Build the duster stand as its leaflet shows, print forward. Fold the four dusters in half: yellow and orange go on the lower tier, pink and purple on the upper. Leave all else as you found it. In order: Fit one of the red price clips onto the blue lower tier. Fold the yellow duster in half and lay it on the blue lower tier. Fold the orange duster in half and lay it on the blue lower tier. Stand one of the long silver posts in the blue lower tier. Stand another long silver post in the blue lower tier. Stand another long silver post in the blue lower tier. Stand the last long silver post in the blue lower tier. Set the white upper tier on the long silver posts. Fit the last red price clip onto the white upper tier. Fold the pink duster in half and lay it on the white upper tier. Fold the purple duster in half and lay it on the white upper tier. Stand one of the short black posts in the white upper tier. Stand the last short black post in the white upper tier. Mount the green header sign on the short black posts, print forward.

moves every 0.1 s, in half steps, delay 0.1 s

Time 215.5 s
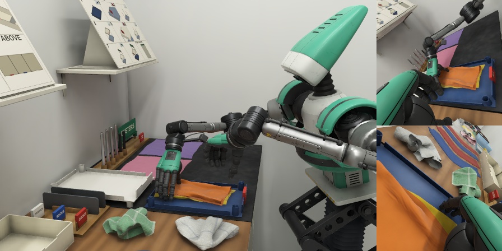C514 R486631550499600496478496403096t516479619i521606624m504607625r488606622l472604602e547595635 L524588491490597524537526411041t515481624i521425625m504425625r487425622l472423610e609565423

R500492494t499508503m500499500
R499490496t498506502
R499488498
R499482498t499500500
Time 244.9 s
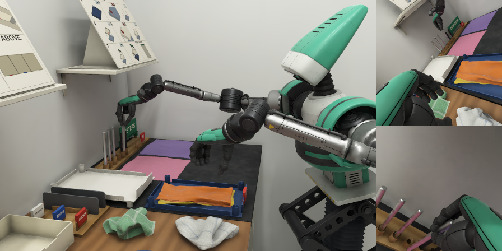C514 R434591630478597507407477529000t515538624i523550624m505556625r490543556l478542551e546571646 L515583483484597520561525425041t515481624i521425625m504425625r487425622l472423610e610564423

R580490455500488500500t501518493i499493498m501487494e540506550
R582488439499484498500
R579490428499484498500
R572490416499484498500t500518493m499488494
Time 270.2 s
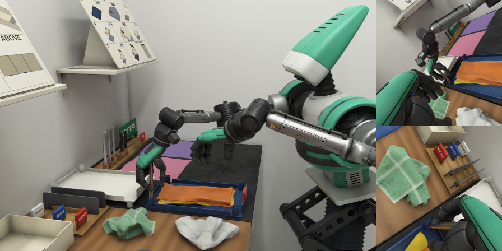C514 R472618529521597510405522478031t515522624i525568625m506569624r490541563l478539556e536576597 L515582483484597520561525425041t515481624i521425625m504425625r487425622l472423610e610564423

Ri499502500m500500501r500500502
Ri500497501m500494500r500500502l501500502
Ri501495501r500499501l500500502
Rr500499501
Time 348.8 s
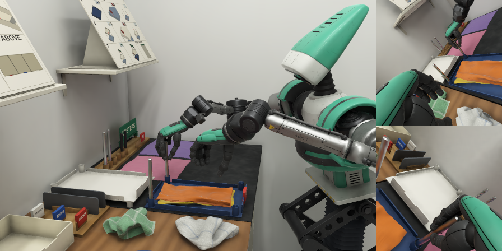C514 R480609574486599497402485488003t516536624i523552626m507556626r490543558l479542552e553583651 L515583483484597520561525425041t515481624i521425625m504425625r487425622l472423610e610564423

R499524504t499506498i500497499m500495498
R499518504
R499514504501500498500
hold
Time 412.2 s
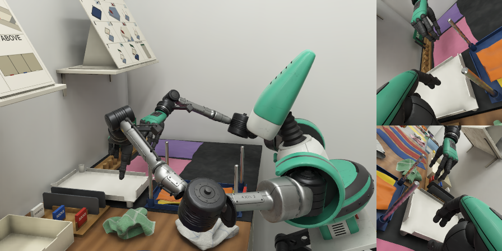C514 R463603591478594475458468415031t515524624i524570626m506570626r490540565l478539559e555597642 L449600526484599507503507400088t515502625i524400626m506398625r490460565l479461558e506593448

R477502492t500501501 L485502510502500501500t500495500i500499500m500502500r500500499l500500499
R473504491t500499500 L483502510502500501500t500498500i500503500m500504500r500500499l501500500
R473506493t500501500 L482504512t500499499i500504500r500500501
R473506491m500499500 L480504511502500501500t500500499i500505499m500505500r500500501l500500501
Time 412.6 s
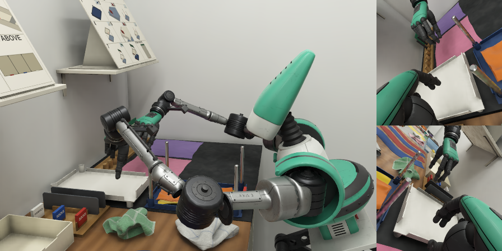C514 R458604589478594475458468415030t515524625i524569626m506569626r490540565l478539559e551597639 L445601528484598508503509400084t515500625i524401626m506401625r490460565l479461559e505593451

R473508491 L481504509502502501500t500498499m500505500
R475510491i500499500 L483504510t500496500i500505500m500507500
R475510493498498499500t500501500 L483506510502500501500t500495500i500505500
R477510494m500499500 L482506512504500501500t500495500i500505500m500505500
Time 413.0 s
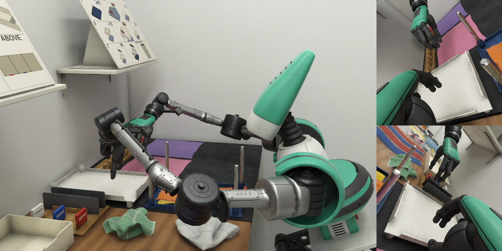C514 R452606588478594475458468415029t515525624i524568626m506568626r490540565l478539559e547597635 L441602530485598509502510401077t515499624i524407625m506408625r490460566l479461560e504593455

R477510494t500501500e486494484 L481506509t500496500i500504500m500505500
R477512494i500499500 L481508509502500501500t500496500i500505500m500505500
R478512496t500501500 L481508507502500501500t500496500i500505500m500505500
R478512496m500499500 L481508509t500493500i500505500m500505500
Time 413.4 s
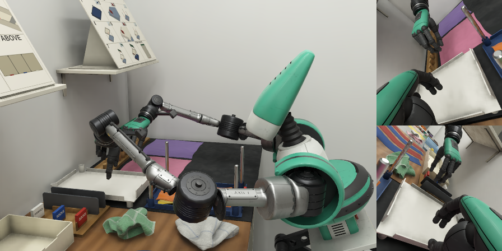C514 R447608586478594474459467415027t515525624i524568626m506567626r490540565l478539559e543596631 L437603533484598511502512401065t515494624i523413625m506414625r490460566l478461560e503594459

R480512497 L483508510502500501500t500496500i500505500m500505500
R480514497t500501500 L483508510502500501500t500496500i500505500m500505500
R482514497 L481508507t500496500i500505500m500505500
R482514499 L481510507502500501500t500494500i500505500m500505500
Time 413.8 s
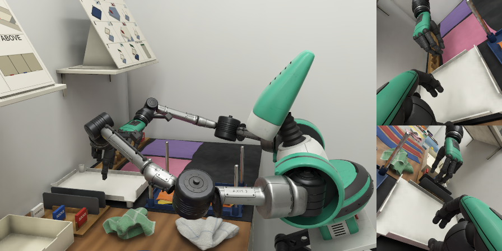C514 R443611586478594474459467415026t515526624i524567626m506567626r490540565l478539559e540597627 L433605535485598513502513401053t515488624i523420625m506420626r490460566l478461560e502594463

R482516499 L483510508t500496500i500505500m500505500
R484518500i500499500 L481512507t500494500i500505500m500505500
R484520498 L481512509i500505500m500505500
R484520500 L481514507t500496500i500505500m500505500
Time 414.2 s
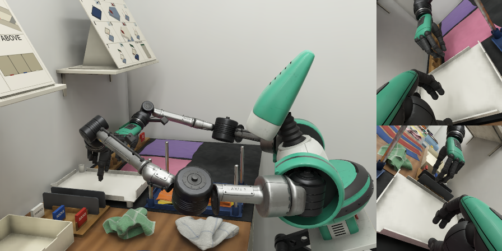C514 R439615585478594474459467415025t515527624i524567626m506566625r490540565l478539559e537597623 L429608536485598514502514401041t515482624i523426625m506427626r490460566l478461560e501593468

R485520500499500502500 L483514508t500496500i500505500m500505500
R489518501t500501500m500499500 L486514505t500496500i500505500m500505500
R492516500 L488510505t500495500i500504500
R494512500 L491508504t500495500i500503500
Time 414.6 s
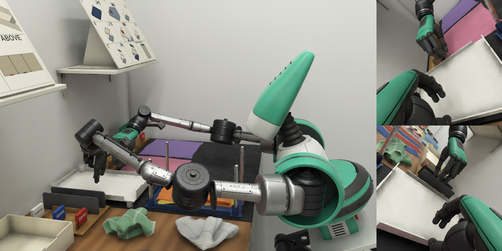C514 R436619585478594474459467415024t515527624i524566626m506566626r490540565l478539559e535598620 L426611538485598514502514401029t515477625i523432625m506433626r490460566l478461560e501593473

R494508500 L493506502t500499500i500501500
R496506499 L496504501t500495499i500503499m500503499r500500499l500500499
L498502501t499498500i500501500m500501500l501500500
Lt500495499i500502499m500502499
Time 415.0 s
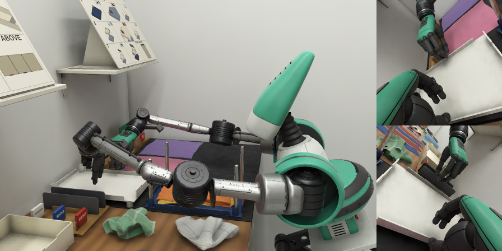C514 R434622585478594474459467415023t516528624i524566626m506566625r490540565l478539559e534599618 L424613538485598513502514401023t516473624i523435625m506435625r490460566l478461560e501593475

Lt499500500i500499500m500499500
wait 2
Lt500501500
R502500501
R502502501
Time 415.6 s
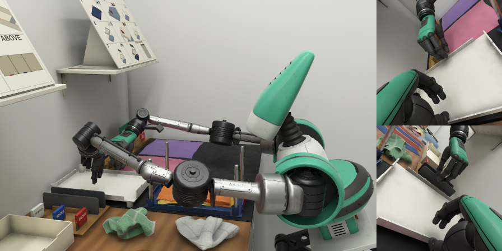C514 R434622585478594474459467415023t516528624i524566626m506566625r490540565l478539559e534599618 L424613538484598513502514401020t515471624i523436625m506435625r490460566l479461560e501593476

R502504501502498501500t499501500i500499500
R502506501501496502500
R502508501t500503499i500498499m500498499
R502510501501496502500t500501500i500499500m500499500
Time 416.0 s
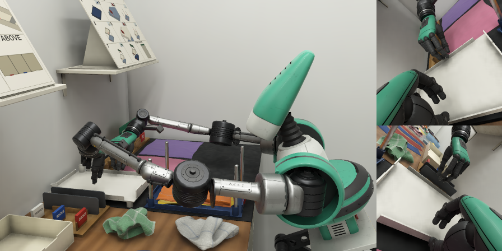C514 R435623585477594474460467414022t515528624i524565626m506566625r490540565l478539559e534599618 L424613538484598513502514401021t515471624i523436625m506435625r490460566l479461560e501593476

R504510501501496504500t500502500i500499500m500499500
R504510501501494504500t500506499i500497499m500498499r500500498l501501498
R503510503t500501500i500499500m500499500r500500501l501500500
R502510499501496502500
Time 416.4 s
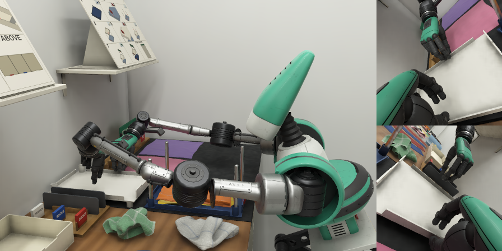C514 R435625586476594474463467413017t515531624i524563625m506564625r490540565l478539559e534601619 L424613538485598513502514401021t515471624i523436625m506435625r490460566l479461560e501593476

R502508501t500497501
R502504501501498502500
hold
R501500498
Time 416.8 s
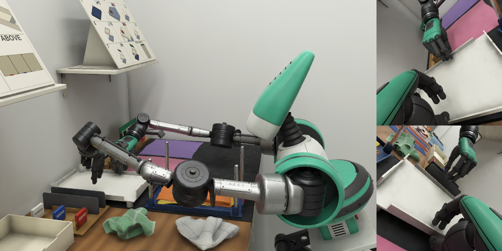C514 R435627586475593475466467412018t515530624i524563625m506564625r490540566l479539559e534602619 L424613538485598513502514401021t515471624i523436625m506435625r490460566l479461560e501593476

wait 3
R502500501
R502502501
R500504500
R500504500
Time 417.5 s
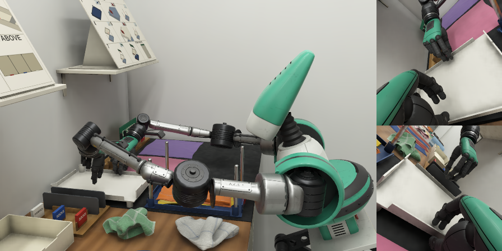C514 R435627586475593475466467412019t515530625i524563625m506564625r490540566l479539559e534602619 L424613538484598513502514401021t515471624i523436625m506435625r490460566l479461560e501593476

R500504500
R502502501
hold
R500502500
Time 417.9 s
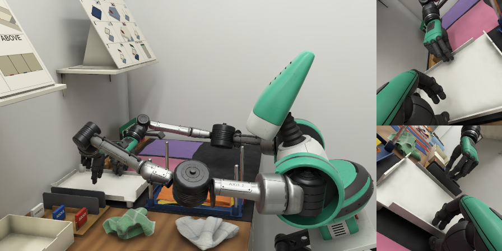C514 R435628586475593475466467412019t515530625i524563625m506564625r490540566l479539559e534603619 L424613538484598513502514401021t515471624i523436625m506435625r490460566l479461560e501593476

hold
hold
R500500500t500504500i500497500m500497500
Rt500506500i500495500m500495500
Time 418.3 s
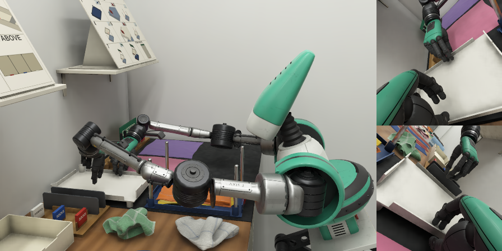C514 R435628586475593474466467412018t515530625i524564625m506563625r490540566l479539559e534603619 L424613538484598513502514401021t515471624i523436625m506435625r490460566l479461560e501593476

R500498500t500506500i500494500m500495500
Rt500506500i500493500m500495500
Rt500505500i500492499m500495500
Rt500500499i499491499m500495500
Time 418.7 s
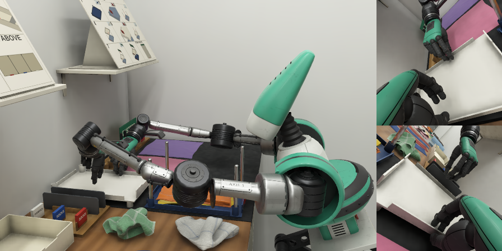C514 R435628586475593474466467412008t515536625i524560627m506557625r490540566l479539559e534603619 L424613538484598513502514401021t515471624i523436625m506435625r490460566l479461560e501593476

Rt500500499i499491499m500495500
Rt501511497i498493498m500497498r500500499
R500504500t503528489i497488494m499491494r500500497l500501498
Rt505541479i495482490m499485490l500500497
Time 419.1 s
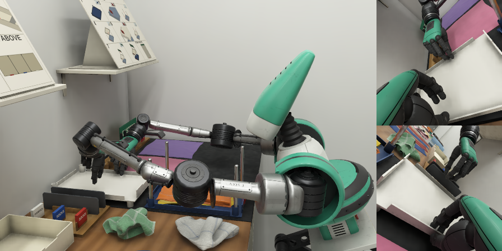C514 R435627586475593474466466412002t515537625i524555626m506553625r490540566l479539559e534603619 L424613538484598513502514401021t515471624i523436625m506435625r490460566l479461560e501593476

Rt506543475i496481490m498481488r500500497
Rt507540476i497484492m499480487r500500497l501500497
hold
Ri499483492r500500497l501501498
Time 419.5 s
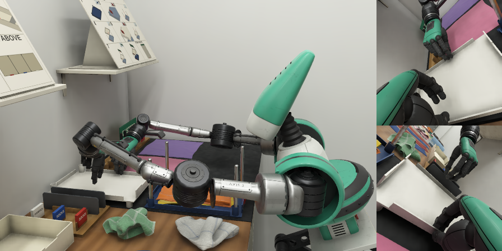C514 R435627586475593474466467412000t514541624i520552624m507554625r491540562l479539556e534603619 L424613538484598513502514401021t515471624i523436625m506435625r490460566l479461560e501593476

Rm498479487r499500497l500500498
R500502500500500500500
Rt507538477i500482491m498479486r500501497l500500498 L500500500
R499502502 L500504500500502500500
R501502504 L500506500502504501500
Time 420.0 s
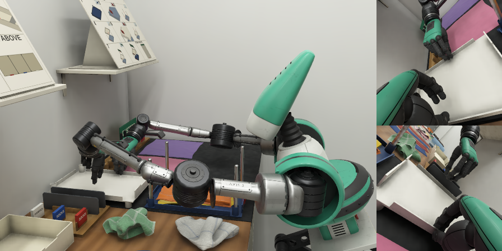C514 R436627586475593474466466412000t514541624i520552625m506554625r490541558l479540553e534603619 L424613538484598513502514401021t515471624i523436625m506435625r490460566l479461560e501593476

R501502504r499501499l500501499 L500508500502504501500i500499500
R500502506 L500510500501504502500t501496500i500501500m500501500l500500499
R500500506 L499514502501504502500t500499500i500500501m501500500l499500500
R502500507i499483492r500502499l500501499 L499514502499506502500t501496499i500501500m500502499l500500499
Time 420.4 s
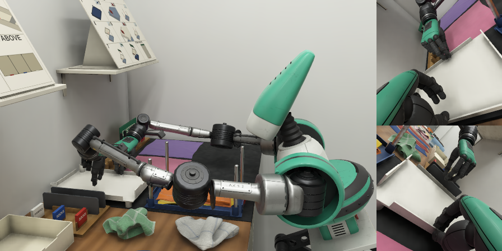C514 R436627587475593474466466412000t514541624i520552625m506554625r490542557l479541551e534603619 L424615538484598515499515401019t515470624i523436625m506436625r490460566l479461559e501594476

R502500507 L499514502500506500500t500501500i500499500m500499500l500500501
R502500509 L502512501501506502500i500501500m500500501r500500501
R502500509i497485493m498478485 L500514500501506502500
R502500507 L500514500501506502500
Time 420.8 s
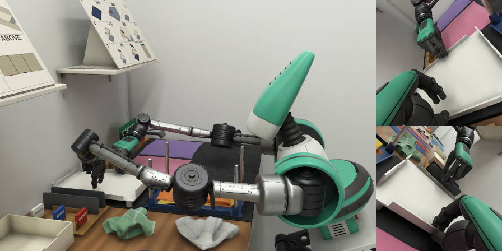C514 R436627588475593474466466412000t515541624i524552625m506554625r490543556l478541551e535603619 L424618539483597516494515401019t515470624i523436625m506436625r490460566l479461560e501595476

R502500507i495487494 L499514502502506501500
R502500507i494489495 L500512500500504500500
R500500506 L500510500499504502500
R501498504i496486493 L502508501499504502500
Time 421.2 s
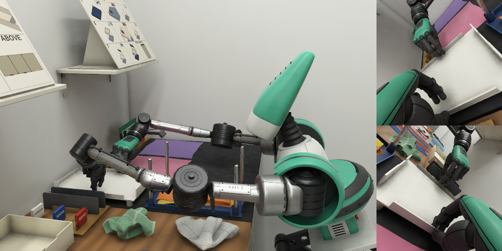C514 R436627589475593474466467412000t515541624i524552625m506554625r490543556l478541551e535603620 L423620539483597517491516402019t515470624i523436626m506436626r490460566l479461560e501596477

R501498502 L502506501
Rt505532483i497489495m498481487l500501500
Rt505531484i500488495m499481488
Rt506535481i500486494m498479487
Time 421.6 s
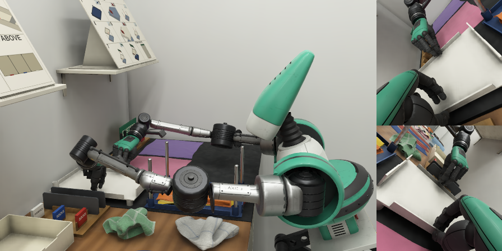C514 R436627589475593474466467412000t514541624i521553625m506554625r490543556l478542550e535603620 L424622539483597518489516402019t515470624i523436626m506436626r490460566l479461560e501597477

Rt504529486i499491496m499482489 L500498500
Rt504528486i498493497m499483489
hold
Rt504532483i498491496m499481488
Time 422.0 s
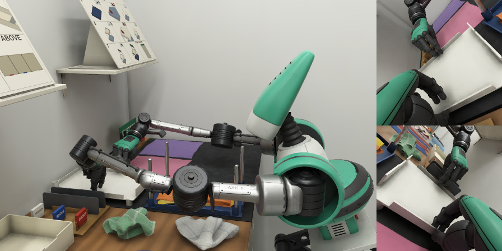C514 R436627589475593474466467412000t514541624i524552625m506554625r490543556l478542551e535603620 L423621539483597518489516402019t515470624i523436626m506436626r490460566l479461560e501597478

Rt504531484
R500498500t504528487i498492497m498482489 L502502499
L502504499
L501506498502500499500
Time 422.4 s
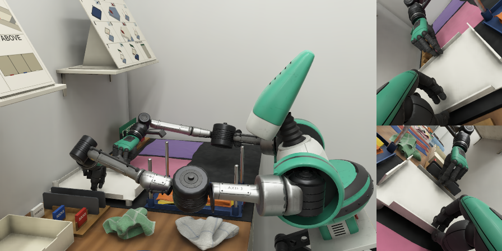C514 R436627589475593474466467412000t515541624i524552625m506554625r490543556l478542551e535603620 L424622539483597517489516402019t515470624i523436626m506436626r490460566l479461560e501597477

Rt504530485m498481488 L500508500
Rt505534481i497489495m498480486 L502510501m500501500
Rt505537478i497487494m498478484 L502510499t500500501
Rt506539477i497486494m498477484 L501508496501500498500
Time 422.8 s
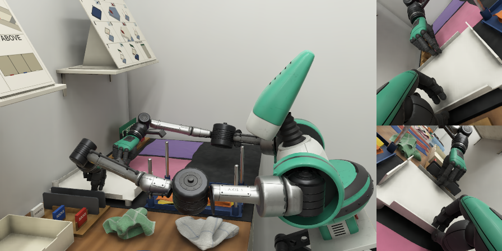C514 R436627589475593474466467412000t514541624i523553625m506554625r490543556l478542551e535602620 L424624539483597519489517402018t515470624i523436626m506437626r490460566l479461560e501598477

Rt505536480i497488495m498479486 L501508496t500499500
Rt504529485i498493497m499482488 L501508498501500498500i500501500
Rt503528486 L500508500
L500506500
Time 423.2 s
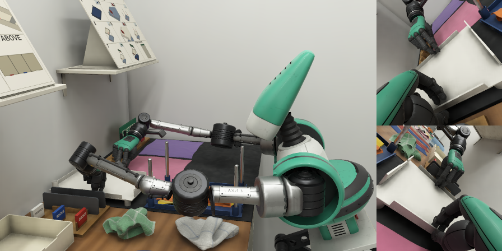C514 R436627589475593474466467412000t515541624i524553625m506554625r490543556l478542551e535602620 L424626538485597519489518402017t515469624i523437626m506437626r490460566l479461560e501599476

Rt504532483i497491496m499481487 L502508499
Rt504530485i498492497m499481488
R500498500i498492497 L501510498499502498500
Rt505534482i497490496m498479486 Li501500500
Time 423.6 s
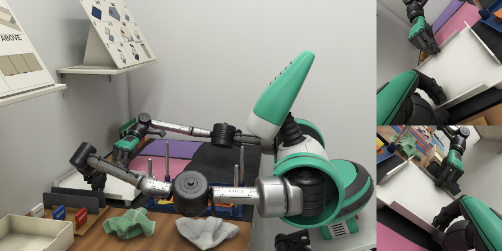C514 R437627589475593474466467412000t515541624i524553625m506554625r490543556l478542551e535603620 L424626538485597520489518402017t515469624i523437625m506437626r490460566l479461560e501600476

Rt504530485i497492497m498481487 L498508499498500499500
Rt504533482i497490496m498479486
Rt506538477i497486493m498477483 Lt500498500i500503500m500504500
L499506498497500497500t500496500i500505500m500506499
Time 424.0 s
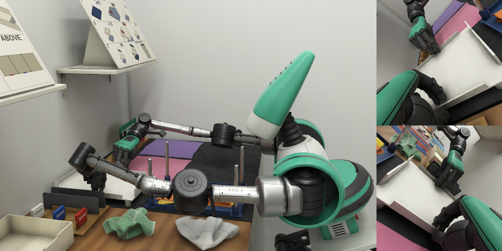C514 R437627589475593474466467412000t514541624i523553625m506554625r490543556l478542551e535603620 L424626539486597520489518402017t515469624i524437625m506437626r490460566l479461560e501599477

Rt506539477i497486494 L499504498496500493500t500496500m500506499
Ri496487495 Lt500496500i500506500m500506500
Lt500496500i500507499
Lt500496500i499508499m500505500
